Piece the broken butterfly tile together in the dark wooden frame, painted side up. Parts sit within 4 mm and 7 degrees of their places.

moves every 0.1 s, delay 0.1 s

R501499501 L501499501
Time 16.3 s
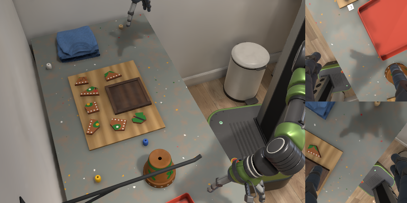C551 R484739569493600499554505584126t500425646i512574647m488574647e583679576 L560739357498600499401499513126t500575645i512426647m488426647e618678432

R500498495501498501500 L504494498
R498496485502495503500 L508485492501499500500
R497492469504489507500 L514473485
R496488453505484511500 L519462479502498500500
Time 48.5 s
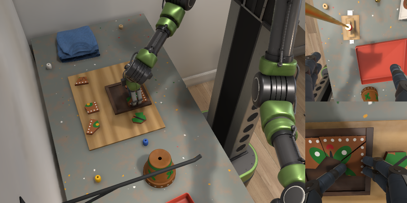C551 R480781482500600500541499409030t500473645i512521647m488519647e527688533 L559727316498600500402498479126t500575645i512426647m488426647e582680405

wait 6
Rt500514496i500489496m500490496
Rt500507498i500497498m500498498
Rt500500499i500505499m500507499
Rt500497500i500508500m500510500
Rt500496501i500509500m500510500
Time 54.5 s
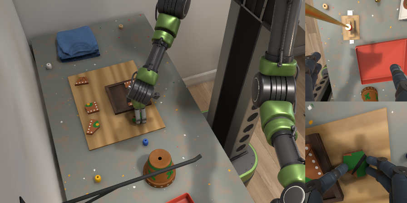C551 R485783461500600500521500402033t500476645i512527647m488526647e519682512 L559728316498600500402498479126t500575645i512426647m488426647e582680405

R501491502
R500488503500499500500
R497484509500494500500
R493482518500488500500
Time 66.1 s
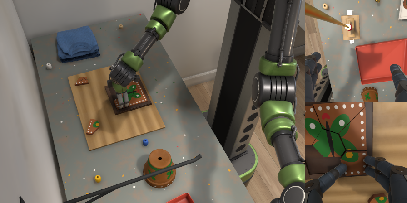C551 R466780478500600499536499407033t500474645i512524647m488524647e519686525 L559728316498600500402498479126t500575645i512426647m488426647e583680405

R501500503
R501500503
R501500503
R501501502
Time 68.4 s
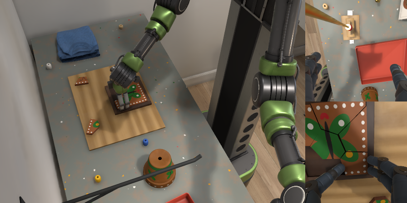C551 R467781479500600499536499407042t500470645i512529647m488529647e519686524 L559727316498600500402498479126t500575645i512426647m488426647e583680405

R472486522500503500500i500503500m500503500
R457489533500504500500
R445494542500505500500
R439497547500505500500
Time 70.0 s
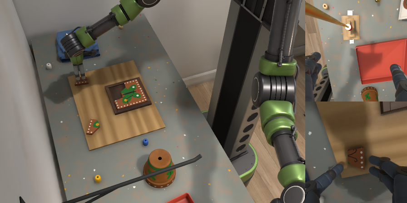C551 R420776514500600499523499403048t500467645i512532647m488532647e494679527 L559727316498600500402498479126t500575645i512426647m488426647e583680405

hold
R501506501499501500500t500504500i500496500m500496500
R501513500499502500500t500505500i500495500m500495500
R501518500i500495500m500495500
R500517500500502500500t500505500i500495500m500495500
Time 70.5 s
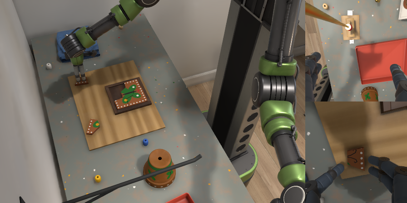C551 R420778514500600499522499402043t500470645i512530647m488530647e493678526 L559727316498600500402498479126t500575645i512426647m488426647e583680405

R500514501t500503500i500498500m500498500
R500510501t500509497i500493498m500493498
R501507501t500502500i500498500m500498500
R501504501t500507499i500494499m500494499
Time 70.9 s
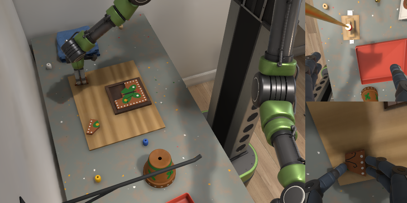C551 R420783514500600499520499402033t500475645i512525646m488525646e486674524 L559728316498600500402498479126t500575645i512426647m488426647e583680405

Rt500501502i500497501m500497501
Rt500502502i500496501m500496501
Rt500497501i500497501m500496501
Ri500495500m500495500
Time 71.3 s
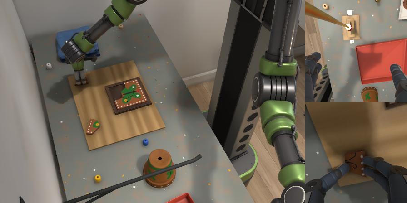C551 R420784514500600499520499402025t500479645i512521647m488521647e484672523 L559727316498600500402498479126t500575645i512426647m488426647e583680405

Ri500494500m500494500
Ri500494500m500494500
Ri500494500m500499500
Rt500504499i500497499m500496499
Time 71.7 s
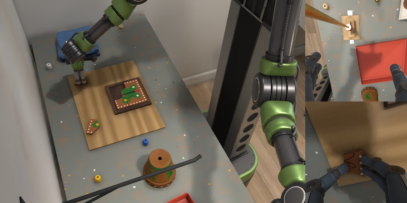C551 R420784513500600499520499402024t500476645i512517647m488517647e484672523 L559728315498600500402498479126t500575645i512426647m488426647e583680405

Rt500512496i500491496m500490496
Rt500520493i500485494m500485494
Rt500522492i500483493m500482493
Rm500482493
R502501503
R502500503
R502499503
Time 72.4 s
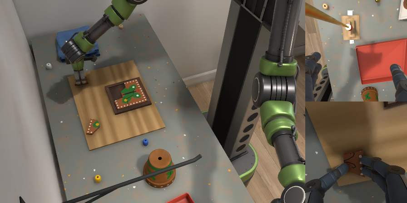C551 R419784514500600499520499402024t500477645i512518647m488518647e484672523 L559728316498600500402498479126t500575645i512426647m488426647e583680405

R502498503
R502496502
R501494502
R501490501
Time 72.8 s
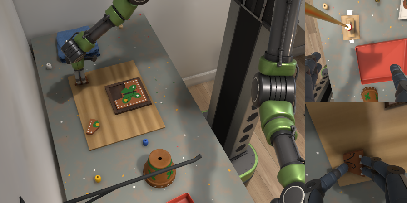C551 R420783514500600499520499402024t500477645i512517647m488517647e486674524 L559727316498600500402498479126t500575645i512426647m488426647e583680405

R502487501500501500500
R508483497500508500500
R518482492500517500500
R531485484500531500500
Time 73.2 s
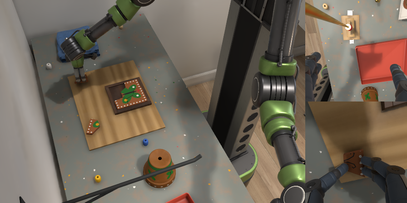C551 R421779514500600499516499401024t500477645i512517647m488517647e492677526 L559727316498600500402498479126t500575645i512426647m488426647e583680405

R543490478500542499500
R551494473500550499500
R554497471500554499500
R555499471500555499500
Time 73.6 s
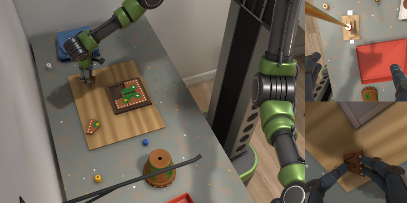C551 R432776507499600499478499403024t500477645i512517647m488517647e497679525 L559727316498600500402498479126t500575645i512426647m488426647e583680405

R555500471499555499500
R552499473499552499500
R548500476499547499500
R538501482499537499500
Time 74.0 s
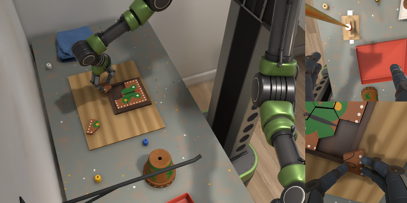C551 R449776497498600500426498433024t500477645i512517647m488517647e504682526 L559727316498600500402498479126t500575645i512426647m488426647e583680405

R527503487499527499500
R515505493499516499500
R507506497
R502505499
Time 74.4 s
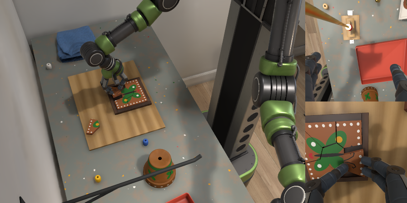C551 R459776492499600500407499463024t500477645i512517647m488517647e510684528 L559727316498600500402498479126t500575645i512426647m488426647e583680405

hold
hold
hold
R499501503
R498503504
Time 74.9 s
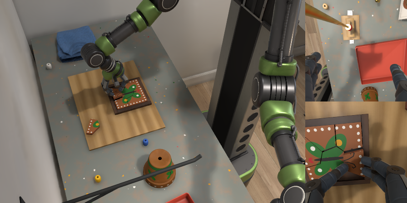C551 R460778491499600499406499465024t500477645i512517647m488517647e509684528 L559727316498600500402498479126t500575645i512426647m488426647e583680405

R497505504
R498505502
R499504501
R501503501
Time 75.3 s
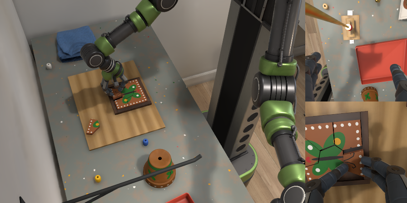C551 R459779492499600499406499465024t500477645i512517647m488517647e508684527 L559727316498600500402498479126t500575645i512426647m488426647e583680405

hold
R503500502
hold
R502500502
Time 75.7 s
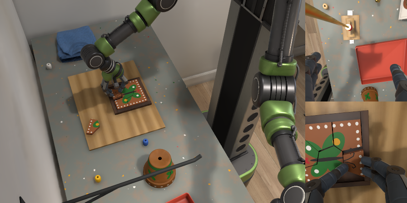C551 R459780492499600499406499465024t500477645i512517647m488517647e508684527 L559727316498600500402498479126t500575645i512426647m488426647e583680405

R501501502
R500502501
R501502498
R502501495
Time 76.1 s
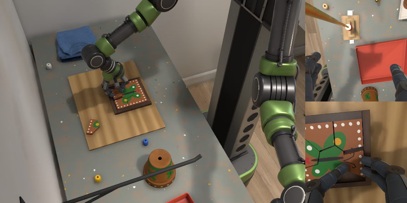C551 R460780492499600499406499465024t500477645i512517647m488517647e508684527 L559727316498600500402498479126t500575645i512426647m488426647e583680405

R502501495
hold
hold
hold
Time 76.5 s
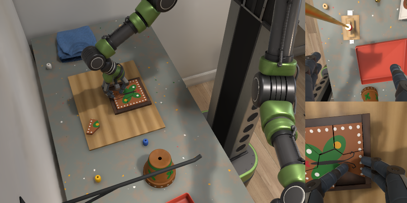C551 R460781490499600499406499465024t500477645i512517647m488517647e507683526 L559728316498600500402498479126t500575645i512426647m488426647e583680405

hold
Rt500519493i500485494m500485494
Rt500511497i500494497m500494497
Rt500501499i500504499m500504499
Rt500497501i500508500m500508500
Rt500496501i500508500m500508500
hold
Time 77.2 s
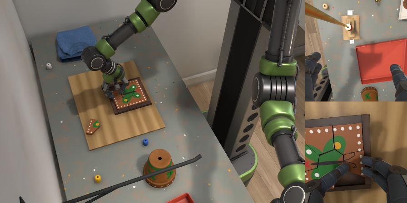C551 R460781490499600499406499465026t500477645i512520646m488520646e507683526 L559727316498600500402498479126t500575645i512426647m488426647e583680405

Rt500498500i500503500m500503500
hold
R500498501
R500496501
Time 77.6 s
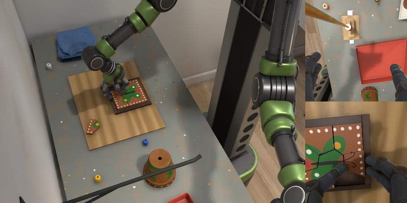C551 R460781490499600499406499465035t500473646i512526646m488526647e507683526 L559727316498600500402498479126t500575645i512426647m488426647e583680405

R500492499500497500500t500493500i500507500m500507500
R498488496500490500500
R495488491500479500500
R492491484500467500500t500497500
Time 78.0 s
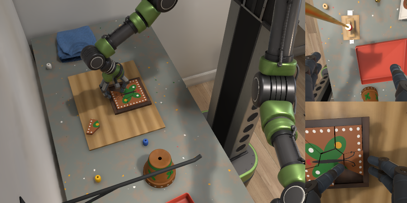C551 R460778489499600499409499459046t500468646i512531647m488531647e508684526 L559727316498600500402498479126t500575645i512426647m488426647e583680405

R489495479500457500500
R489498477501452500500
R488499476501451500500
R488499476501451500500
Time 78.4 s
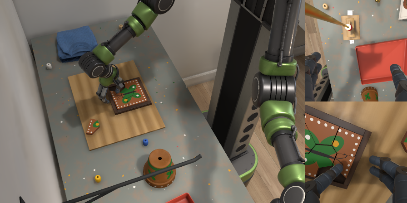C551 R456777483500600499437499423049t500466646i512533647m488533647e504681520 L559728316498600500402498479126t500575645i512426647m488426647e583680405

R488499476500450500500
R488499477500450500500
R489499477500450500500
R488499477500451501500
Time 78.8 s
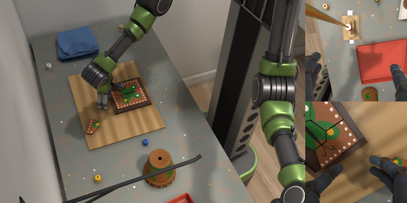C551 R452777475500600499488500401049t500466646i512533647m488533647e501677511 L559728316498600500402498479126t500575645i512426647m488426647e583680405

R489499477500451501500
R488499476500451501500
R488499476500450500500
R488499476500450500500
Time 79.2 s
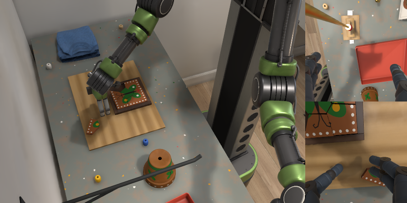C551 R447777466500600500542500409049t500466646i512533647m488533647e502676507 L559728316498600500402498479126t500575645i512426647m488426647e583680405

R488499477500450500500
R488498477500451501500
R489497478499452501500
R490497479499455501500
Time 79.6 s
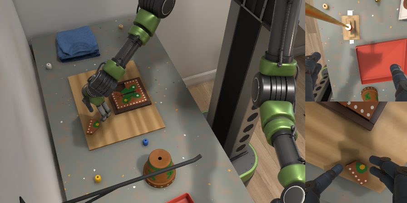C551 R443777458501600500584500446049t500466646i512533647m488533647e504676507 L559727316498600500402498479126t500575645i512426647m488426647e583680405

R491497483499462500500
R493498488500472500500
R495498493500482500500
hold
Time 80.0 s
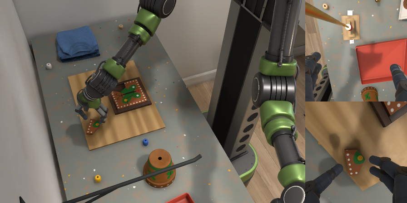C551 R440776453501600501599499485049t500466646i512533647m488533647e505677508 L559727316498600500402498479126t500575645i512426647m488426647e583680405

R500499499499496500500
hold
hold
hold
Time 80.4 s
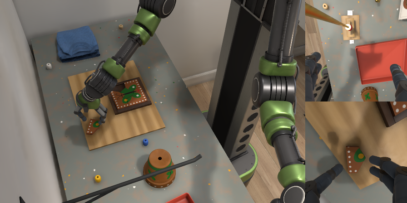C551 R440776452501600500600499490049t500466646i512533647m488533647e505677508 L559728316498600500402498479126t500575645i512426647m488426647e583680405

R500506502t500504500i500496500m500496500
R500512502499500501500t500505500i500495500m500495500
R500517502t500505500m500495500
R500517501t500505500i500495500m500495500
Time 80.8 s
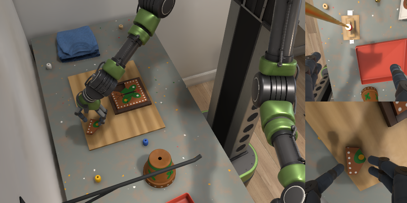C551 R440779452500600500600500490042t500470646i512529647m488529647e503676506 L559727316498600500402498479126t500575645i512426647m488426647e583680405

R500514501t500503500i500498500m500498500
R501510501t500509498i500493499m500493499
R501506502t500503499i500498499m500498499
R501503501500500500500t500508498i500493499m500493499
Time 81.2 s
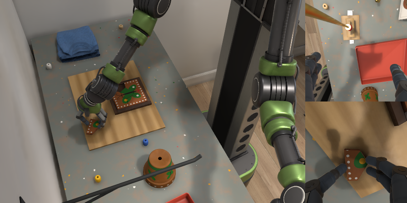C551 R440783452500600499600500490032t500476645i512525646m488525646e500672502 L559728315498600500402498479126t500575645i512426647m488426647e583680405

Rt500503501i500496501m500496501
Ri500497501m500497501
Rt500502501i500502500m500500501
Rt500503501i500502500m500501500
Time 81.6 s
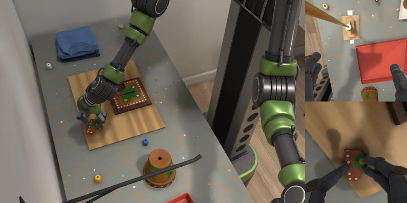C551 R440784452500600500600500490026t500479645i512523647m488522647e498670500 L559727316498600500402498479126t500575645i512426647m488426647e583680405

Rt500504501
Rt500501500i500499500m500498499
Rt500507497i500492498m500491498
Rt500515493i500486496m500485495
Rt500520490i500482494m500481493
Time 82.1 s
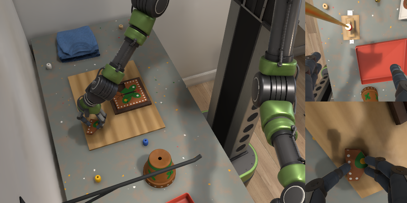C551 R439784451500600500600500490025t500481645i512524647m488522647e498670500 L559727316498600500402498479126t500575645i512426647m488426647e582680405

R502501503t500520491m500482494
R502500503
R502499503
R502498503
R502497503
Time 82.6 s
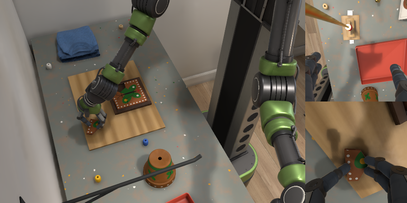C551 R440784452500600500600500490025t500481645i512524647m488522647e499671501 L559728316498600500402498479126t500575645i512426647m488426647e583680405

R501495502
R501492501
R501490501
R501487503500501500500
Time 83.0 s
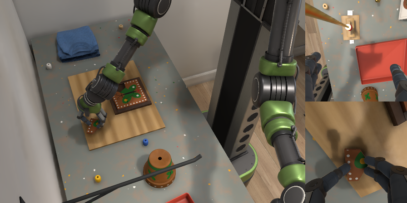C551 R440782452500600500600500490025t500481645i512524647m488522647e501674504 L559727316498600500402498479126t500575645i512426647m488426647e583680405

R504484511500506500500
R510482523500513500500
R518485540500523500500
R524489554499532500500
